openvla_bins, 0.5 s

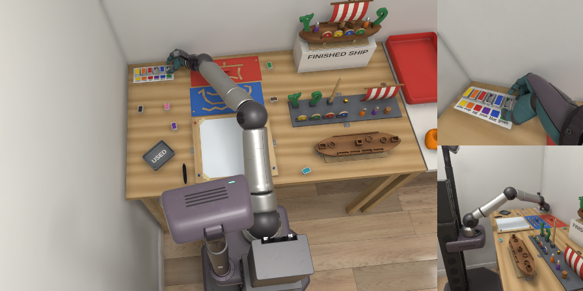R -214 -339 1550, -65 38 65, -10 -90 43, 23, tips 15 21 124, 16 73 125, 6 44 75, -10 40 66, -21 39 59. Base. Camera 1283, -3 -42 -91

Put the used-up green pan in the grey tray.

128 129 130 128 128 128 57 128 130 128 128 127 128 128 128 128 128 128 128 128 128 128 128 128 128
